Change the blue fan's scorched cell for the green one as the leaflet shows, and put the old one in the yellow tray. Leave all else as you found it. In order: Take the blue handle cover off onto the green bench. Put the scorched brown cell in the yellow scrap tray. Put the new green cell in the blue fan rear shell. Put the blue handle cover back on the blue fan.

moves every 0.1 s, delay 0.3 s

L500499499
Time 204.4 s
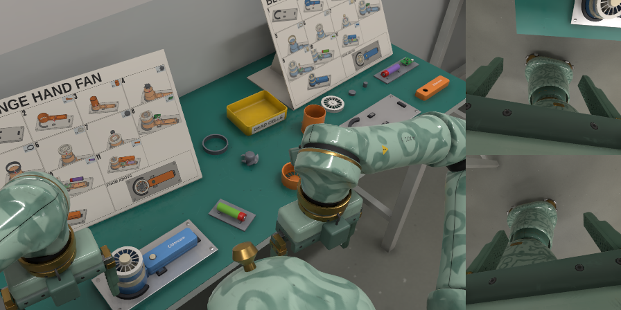C544 R530658359499600500586501551110e592626388 L445660337500600499586500552110e406615278

hold
R500499499 B502498501
B505495503
L501500501 B508493505
B511491506
B513489507
R501500500 B515487508
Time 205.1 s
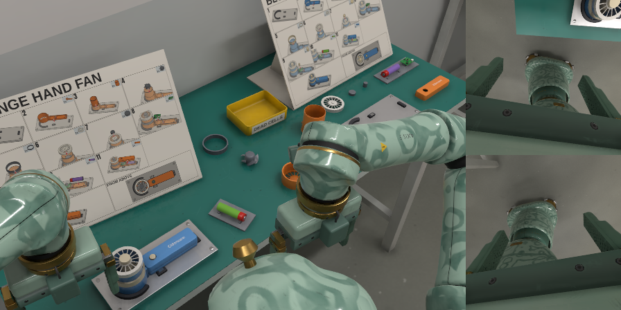C544 R530657360499600500586500552110e592626389 L445660338500600499585500552110e406615278

B517485509
B518483510
B520482511
B521481511
B522481512
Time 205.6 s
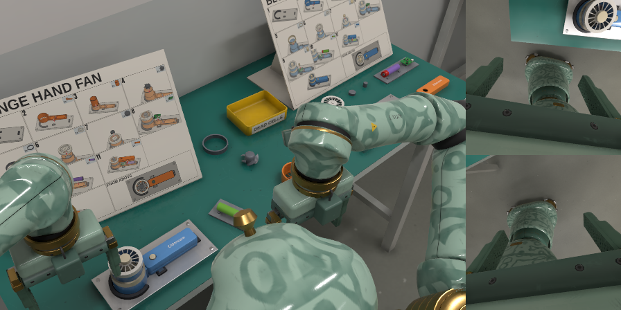C544 R529658370499600500584501554110e590626400 L444660346500600499584500555110e407615284

B523480513
B523480513
B523480512
B523480512
B522480512
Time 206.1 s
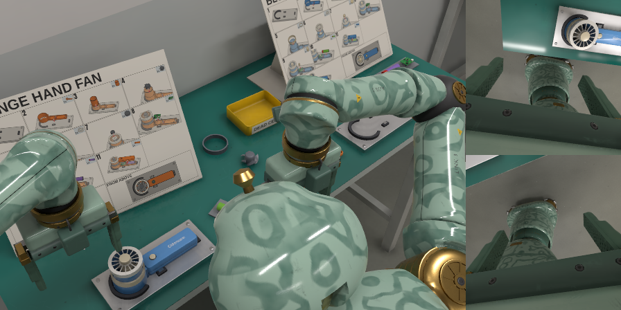C544 R526658385499600500581500558110e586626416 L443660357500600499581500558110e408615293

B521481512
B520482511
B519484510
B517485509
B515487508
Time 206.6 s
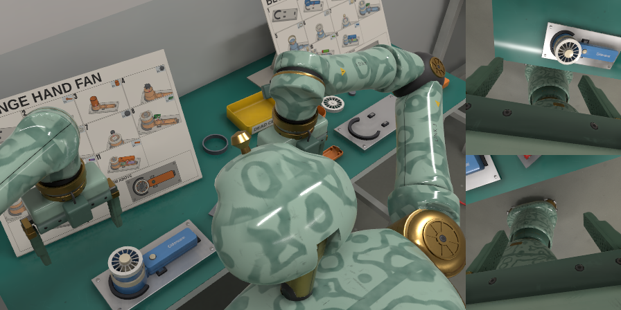C544 R523658399499600500579501561110e582626434 L441660368500600499579501562110e410615303

B512489507
B510491505
B508493504
B505496503
hold
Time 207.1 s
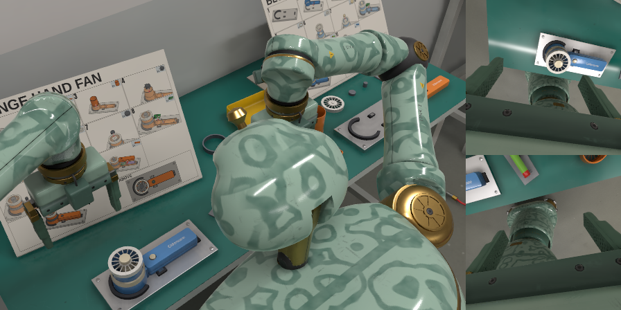C544 R521658409499600500577501564110e578626446 L440660375500600499577501564110e410615310

hold
hold
hold
hold
hold
